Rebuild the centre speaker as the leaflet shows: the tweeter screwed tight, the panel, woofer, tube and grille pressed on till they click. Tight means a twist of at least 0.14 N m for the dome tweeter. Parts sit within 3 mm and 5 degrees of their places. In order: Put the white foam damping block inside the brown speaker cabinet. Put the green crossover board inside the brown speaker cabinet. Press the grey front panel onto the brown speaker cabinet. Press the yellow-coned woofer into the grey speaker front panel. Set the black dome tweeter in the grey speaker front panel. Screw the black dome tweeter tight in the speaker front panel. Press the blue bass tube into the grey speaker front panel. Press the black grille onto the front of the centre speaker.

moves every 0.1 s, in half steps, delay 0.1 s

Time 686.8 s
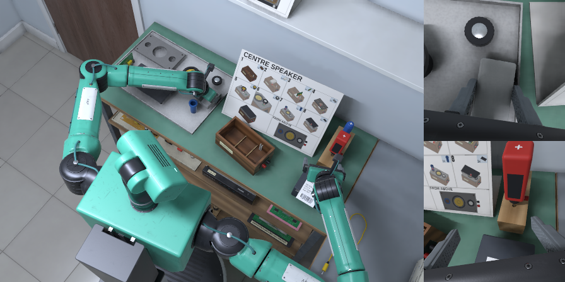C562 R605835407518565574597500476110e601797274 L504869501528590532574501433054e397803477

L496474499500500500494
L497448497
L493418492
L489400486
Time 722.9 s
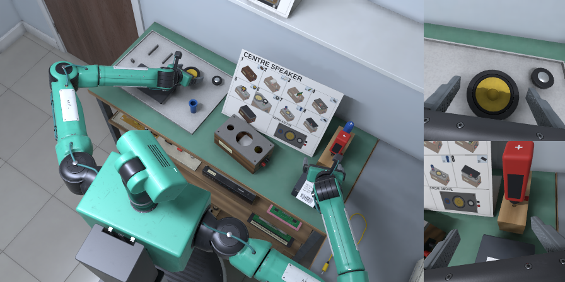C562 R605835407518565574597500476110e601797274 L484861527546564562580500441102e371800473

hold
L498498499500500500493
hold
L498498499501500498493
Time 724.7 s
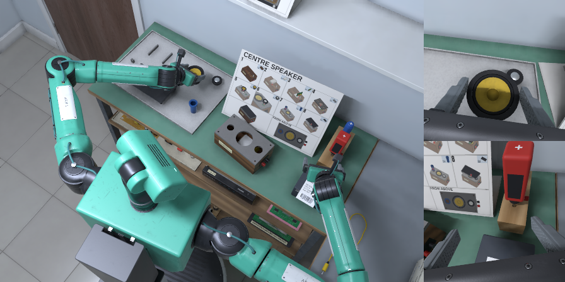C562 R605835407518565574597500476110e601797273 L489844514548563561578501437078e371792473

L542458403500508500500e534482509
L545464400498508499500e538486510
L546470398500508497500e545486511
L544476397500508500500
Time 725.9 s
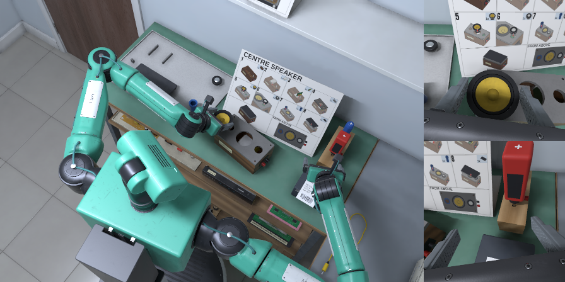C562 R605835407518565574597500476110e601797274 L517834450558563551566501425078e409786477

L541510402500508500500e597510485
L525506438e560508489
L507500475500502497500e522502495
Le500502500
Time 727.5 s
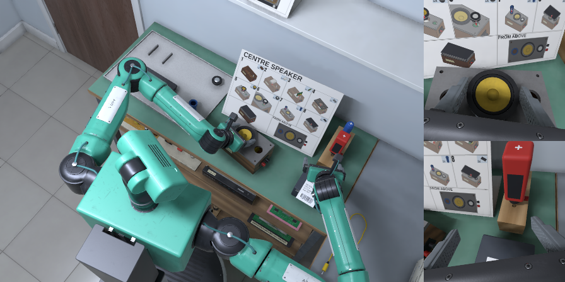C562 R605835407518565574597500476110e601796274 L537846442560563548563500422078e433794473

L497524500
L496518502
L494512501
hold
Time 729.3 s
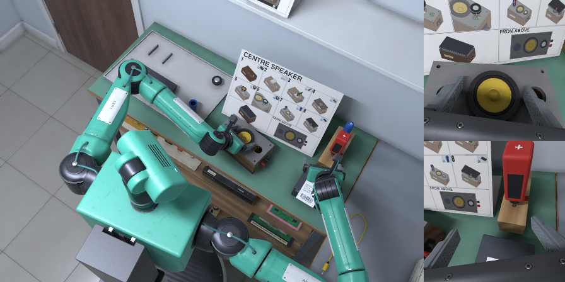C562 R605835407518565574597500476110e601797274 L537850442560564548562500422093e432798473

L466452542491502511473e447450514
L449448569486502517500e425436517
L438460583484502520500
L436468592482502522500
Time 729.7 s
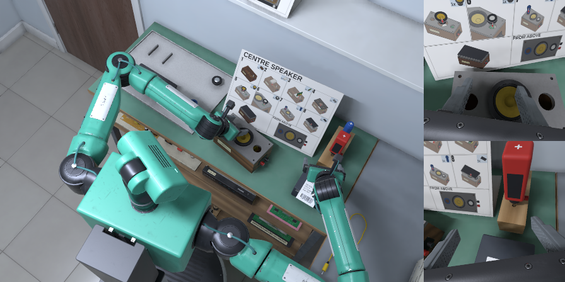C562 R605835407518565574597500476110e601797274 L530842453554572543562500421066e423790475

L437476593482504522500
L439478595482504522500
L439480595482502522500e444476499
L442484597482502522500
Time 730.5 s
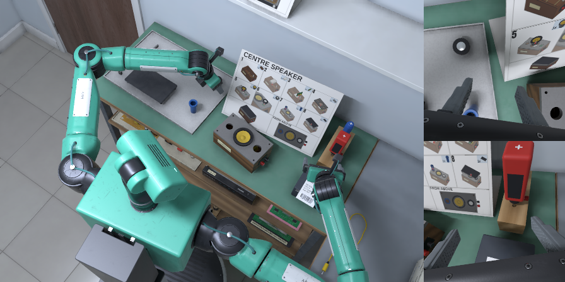C562 R605835407518565574597500476110e601797274 L508836494529594521558500419066e399781477

L472528601484504523500
L491548593484502523500
L510564580484502523500
L531578561487502523500
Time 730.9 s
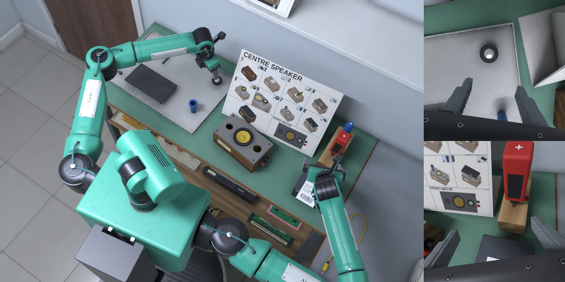C562 R605835407518565574597500476110e601797274 L505843515513599508557499418066e408785477

L539580541488502521500
L529554518493502515500
L510520503
L496500499
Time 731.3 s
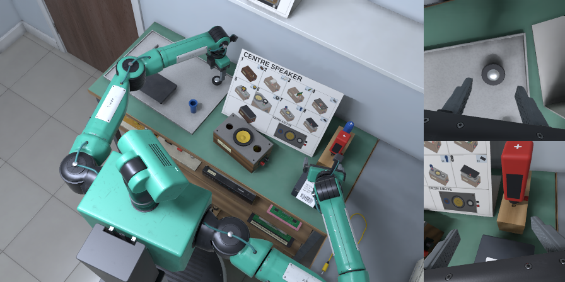C562 R606835407518565574597500476110e601797274 L511857523500600499555499417066e431793473

hold
hold
hold
L501500498
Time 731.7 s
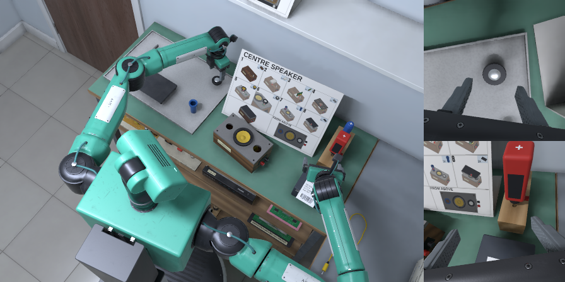C562 R605835407518565574597500476110e601797274 L511857523500600500555500417066e432793473

L500498497
hold
hold
hold
L497532500
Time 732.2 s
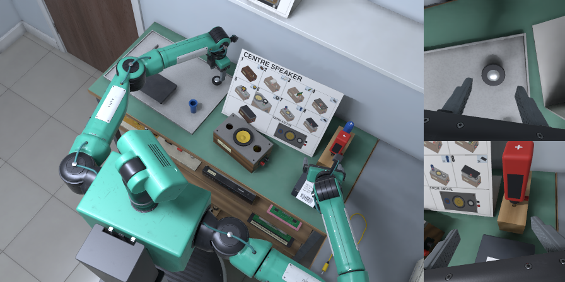C562 R605835407518565574597500476110e601797273 L511857523500600501555500417066e432794473

L497562503
L496568502
L497546500
L496522499
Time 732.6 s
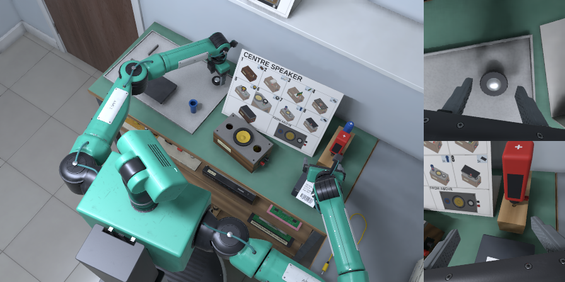C562 R605835407518565574597500476110e601797274 L511867523500600500555500417066e434799472

hold
hold
hold
hold
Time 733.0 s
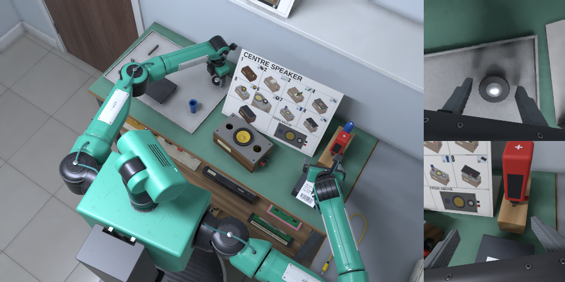C562 R605835407518565574597500476110e601797274 L511870523500600501555500417066e434800472

hold
L496498499
L493496499
hold
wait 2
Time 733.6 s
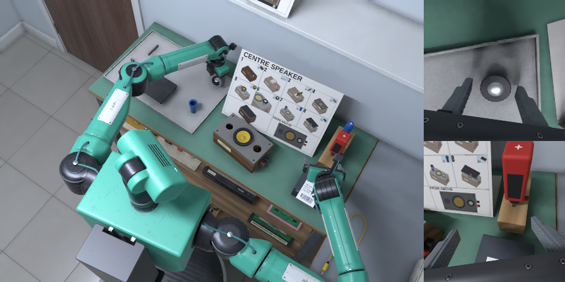C562 R605835407518565574597500476110e601797274 L511869523500600501555500417066e433800472

L500500497
L501500498500500500496
L501500498
L498498499500500500496
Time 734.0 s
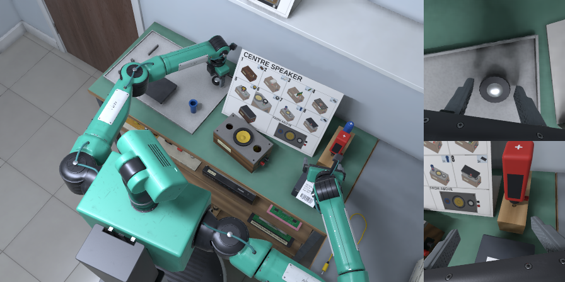C562 R605835407518565574597500476110e601797274 L511870524500600501555500417062e434800472

L497498497
L497498497500500500496
hold
L497498497500500500496
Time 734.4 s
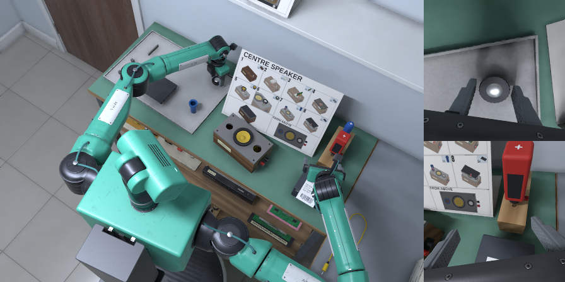C562 R605835407518565574597500476110e601797274 L511870523500600500555500417054e434801472

hold
L496498499501500498496
hold
L498498499500500500496
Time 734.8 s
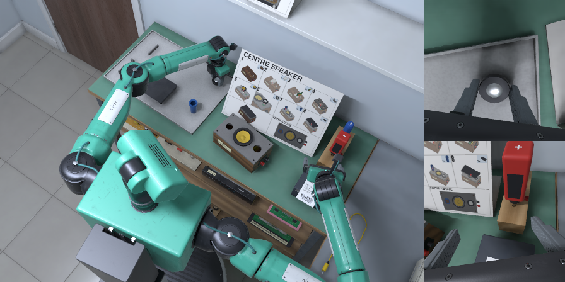C562 R605835407518565574597500476110e601797274 L511870523500600501555501417046e434801472

L498498499
hold
hold
L497498497500500500496
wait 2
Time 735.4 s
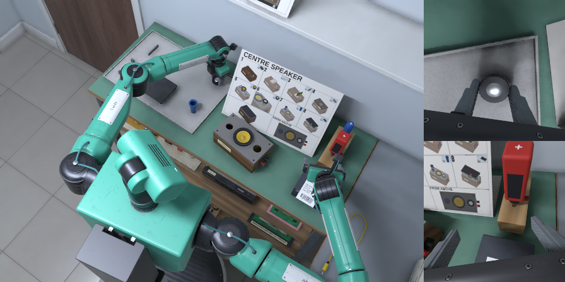C562 R605835407518565574597500476110e601797274 L511870523500600501555501417045e434801472

L497474497
L494448495
L482422488501506498500
L469412475500510500500
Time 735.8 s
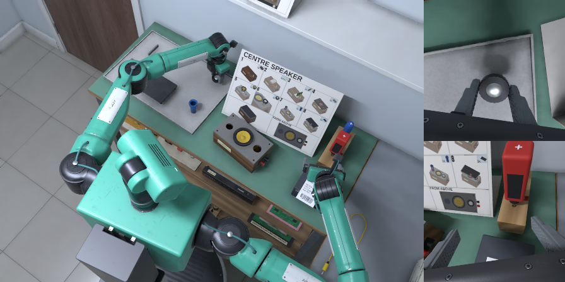C562 R605835407518565574597500476110e601797274 L511863523500600501555501417045e433798473

L465406461498512499500
L472406449498512499500
L483412435498512499500e461444504
L496422425499512502500e476450498
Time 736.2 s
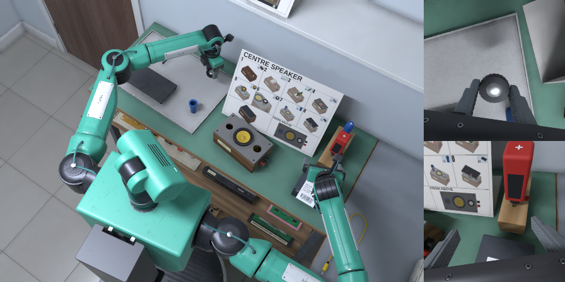C562 R605835407518565574597500476110e601797273 L505845514501600501548501412045e420787476

L509432415499514502500
L520444408497514500500
L529456403498512499500
L538466402498512499500
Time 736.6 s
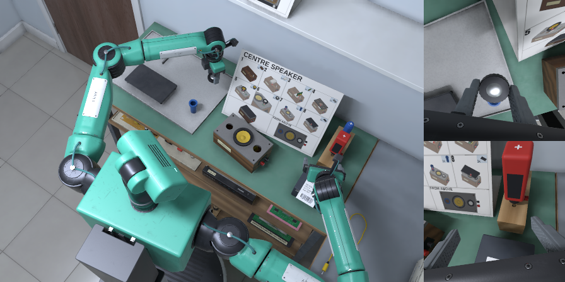C562 R605835407518565574597500476110e601797273 L507832497500600501539501408045e416778475

L544474401500514500500
L546484401500514500500
L549490404500512500500
L551496408498512499500
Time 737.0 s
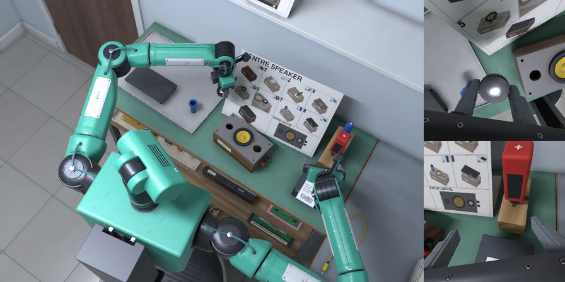C562 R605835407518565574597500476110e601797274 L516828476500600501530501405045e421774474

L554502407498512499500
L554508407500512500500
L556514409500514500500
L557518410500514500500
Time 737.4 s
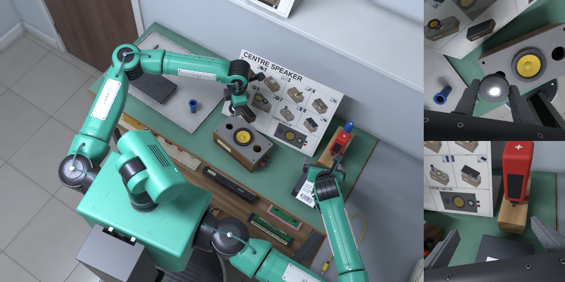C562 R605835407518565574597500476110e601797274 L528829457500600501522501402045e433774470

L556526414498512499500
L557534417498512499500
L550550425500512500500
L543556437501512498500
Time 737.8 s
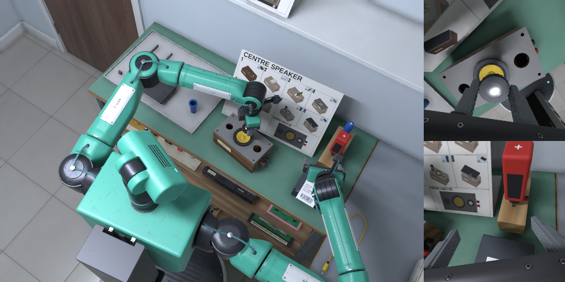C562 R605835407518565574597500476110e601797274 L540836439500600500513500401045e448777465

L525540463501508498500
L506512487
hold
hold
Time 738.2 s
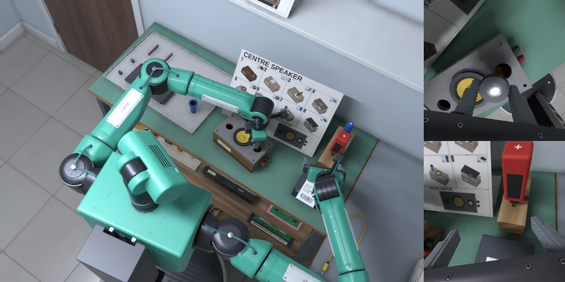C562 R605835407518565574597500476110e601797274 L545843433500600501508501400045e456781461

hold
hold
L513514487
L526530477
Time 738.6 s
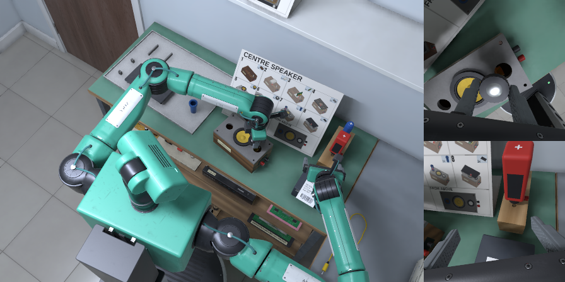C562 R605835407518565574597500476110e601797274 L545843433500600501508501400045e456781461

L522534479
L509526492
L498512499
L496504499
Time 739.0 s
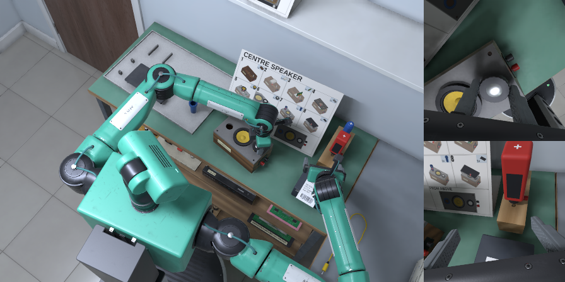C562 R606835407518565574597500476110e601797274 L549849430500600501508501400045e460784458

hold
hold
L498488499
L498476499
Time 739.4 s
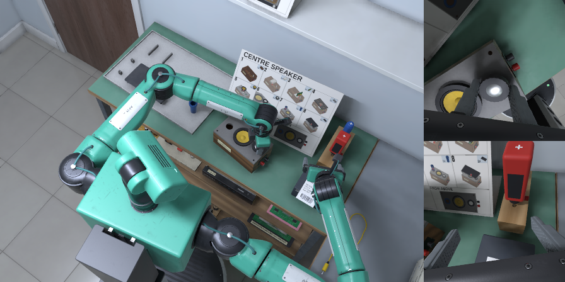C562 R605835407518565574597500476110e601797274 L549849430500600501508501400045e460785458

L497478500
L496488499
hold
hold
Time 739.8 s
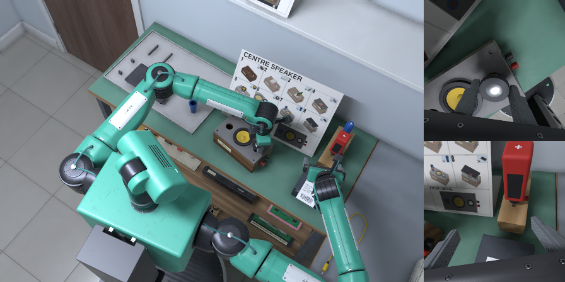C562 R605835407518565574597500476110e601797274 L549846430500600501508501400045e460783458

L496502499498500509500
L496504499497500516500
L497506497499500520500
L494506498499500520500
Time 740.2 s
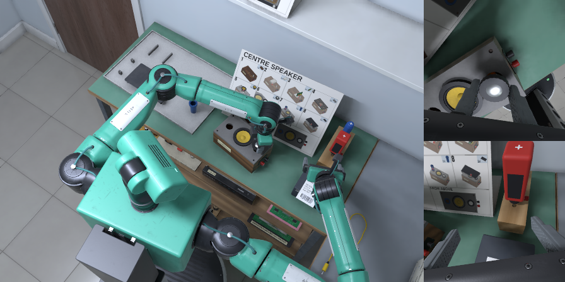C562 R605835407518565574597500476110e601797274 L549847430493600500508500400045e462784457

L494502498500500513500
hold
hold
hold
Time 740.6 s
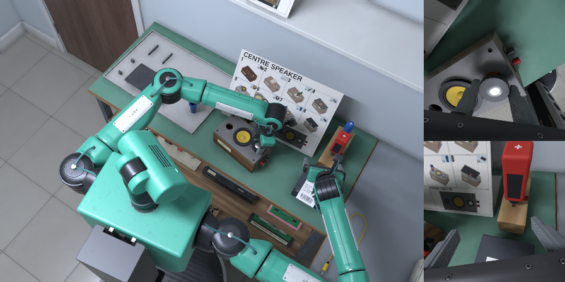C562 R605835407518565574597500476110e601797274 L548848430485599500508501400045e466784454

L497502500
L497506500502500501500
L497510500
L497508500
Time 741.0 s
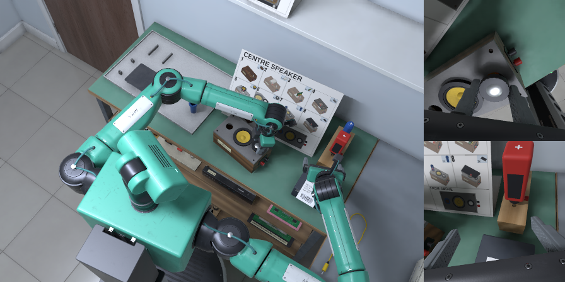C562 R605835407518565574597500476110e601797274 L548849430484599500508501400045e466784454

L497504497
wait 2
L496498499
L496500499
L496506499
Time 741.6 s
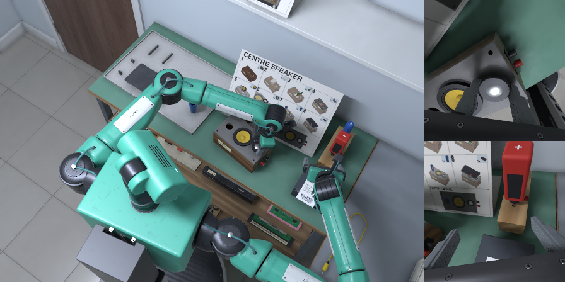C562 R605835407518565574597500476110e601797274 L548850430485599500508502400045e467785453

L496512499
hold
hold
L497502500499530502500
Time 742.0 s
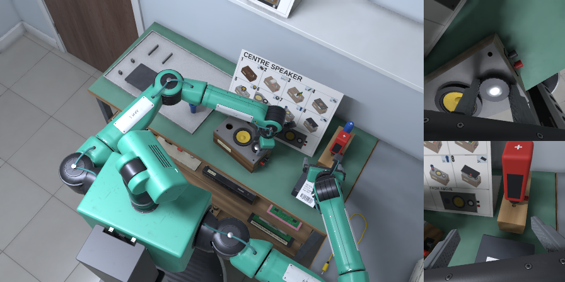C562 R605835407518565574597500476110e601797274 L548851430485599500508501400045e467786453

L497502500499562502500
L497502500500576500500
L497502500498578499500
L497502500498578499500
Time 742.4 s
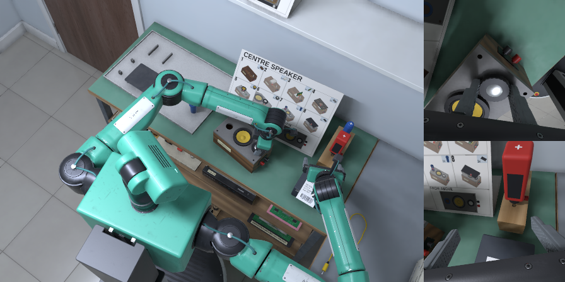C562 R605835407518565574597500476110e601797274 L548852430485599505474501403045e467786453

L497500500500578500500
L497500500500578500500
L499500502500578500500
L499500502500576500500
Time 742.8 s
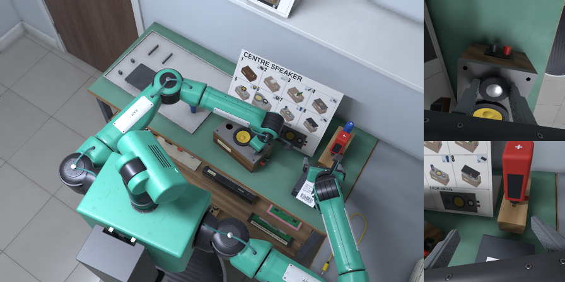C562 R605835407518565574597500476110e601797274 L548852430491599512427501432045e466785454

L499500502500574500500
L499500502499566502500
L499500502500556500500
L499500502500542500500
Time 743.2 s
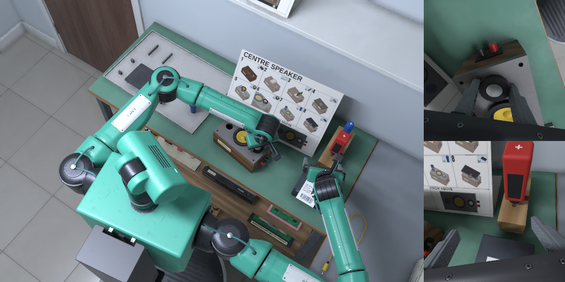C562 R605835407518565574597500476110e601797274 L548852430498599515402501478045e464784456

L499500502500530500500
L499500502500516500500
hold
hold
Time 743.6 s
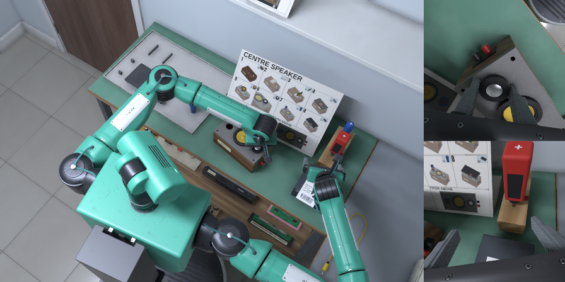C562 R605835407518565574597500476110e601797274 L548852430501599515400501501045e462784457

L499500502500500500514
L499500502500500500508
hold
hold
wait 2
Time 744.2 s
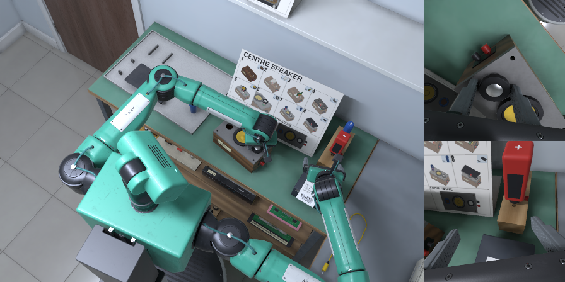C562 R605835407518565574597500476110e601797274 L548852430501599515400501502053e462785457

L497498497500494500500
L497498497498470499500
L497498497496442499500
L497498497494426498500
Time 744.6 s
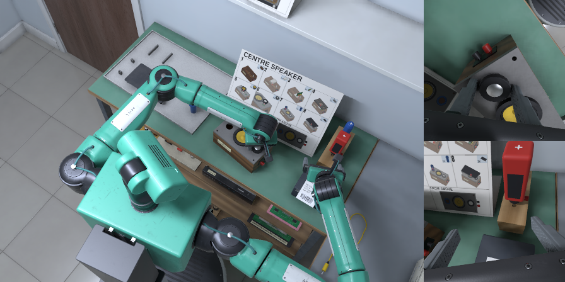C562 R605835407518565574597500476110e601797274 L548852430500599515400501493053e462785457

L497498497494422498500
L496498499493424497500e504504498
L497498500494424495500
L497496500495424493500
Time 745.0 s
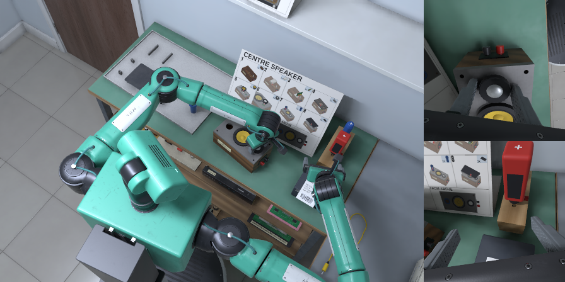C562 R605835407518565574597500476110e601797274 L548852430495600508418500442053e463786456

L497498497497424495500
L497498497498424493500
L498498499498426493500
L498496499498434493500
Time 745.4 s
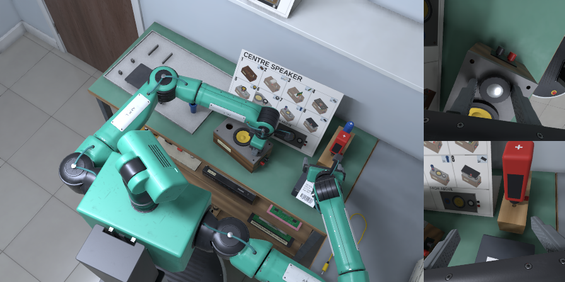C562 R605835407518565574597500476110e601797274 L548852430496600502461501408053e462786457

L497498500499446494500
L497498500501458496500
L498498499500470497496
L498498499500484497500
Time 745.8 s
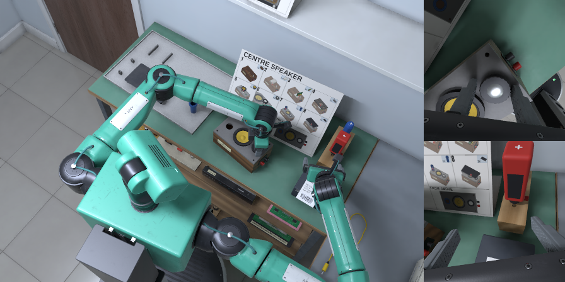C562 R605835407518565574597500476110e601797274 L548852430500600500501500400053e460786459

L497498497501494498496
L496498499
L497498500500500500496
L497498500
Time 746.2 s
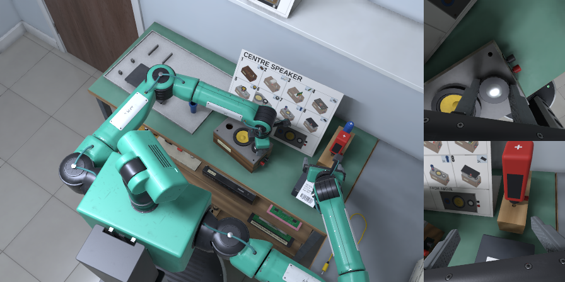C562 R605835407518565574597500476110e601797274 L548852430501600501508500400044e460786459

L497498500500508500500
L497498500500548500500
L497498500500590500500
L497500500500610500500
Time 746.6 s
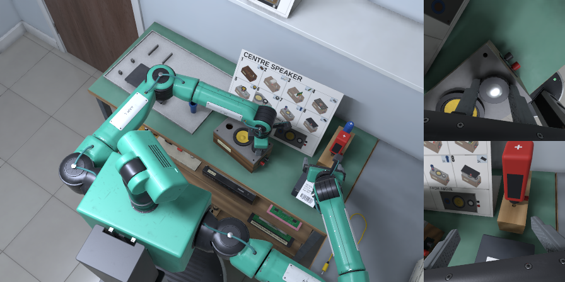C562 R605835407518565574597500476110e601797274 L548852430501600500486500401044e460786459

L497500500500614500500
L497500500499616502500
L497500500499618502500
L497500500500618500500
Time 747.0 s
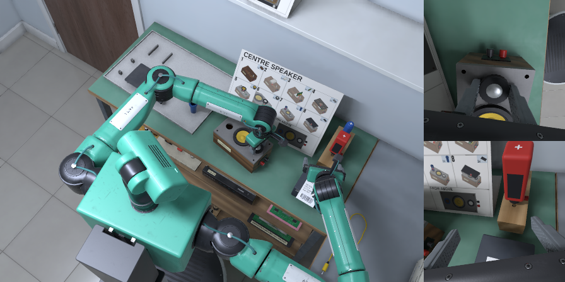C562 R605835407518565574597500476110e601797274 L548852430501600500418500442044e460788459

L497498500500610500500
L497498500499570502500
L497498500500528500500
L497498500500506500500
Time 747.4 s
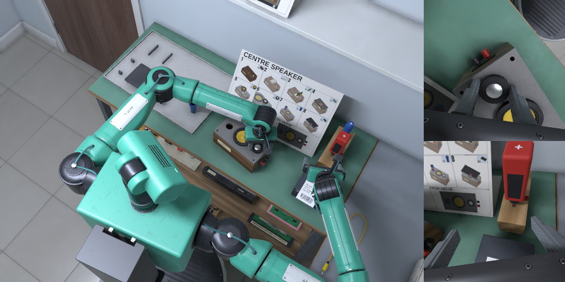C562 R605835407518565574597500476110e601797274 L548852430500600499400500500044e460789459

hold
hold
L497498500500500500514
L497498500500500500509
hold
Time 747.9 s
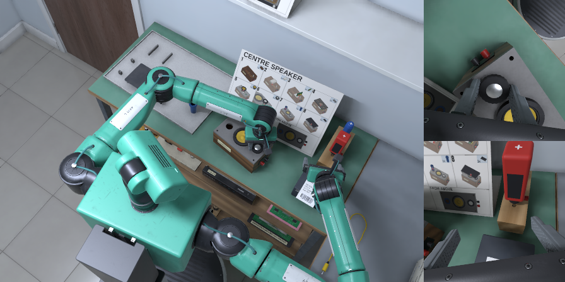C562 R605835407518565574597500476110e601797274 L548852430500600500400500501054e460790459

L498498499
L498498499500492500500
L498498499500454500500
L498498499501412498500
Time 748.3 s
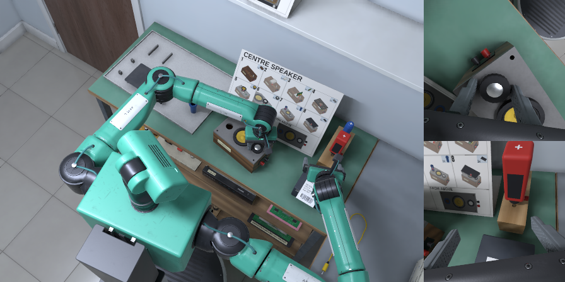C562 R605835407518565574597500476110e601797274 L548852430500600499400500499053e460790459

L497498500501390498500
L496496499500386500500
L496496499500384500500
L498498499502384501500
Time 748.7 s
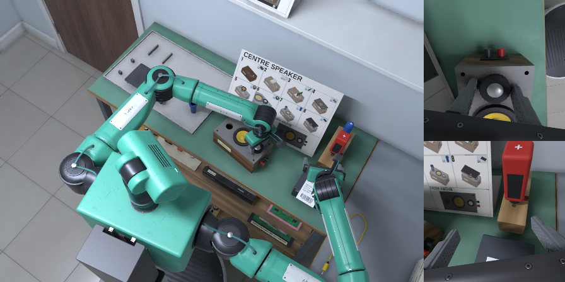C562 R605835407518565574597500476110e601797274 L548852430501600499425500434053e460788459

L498498499502384501500
L498496499501394498500
L496496499501430498500
L496498499
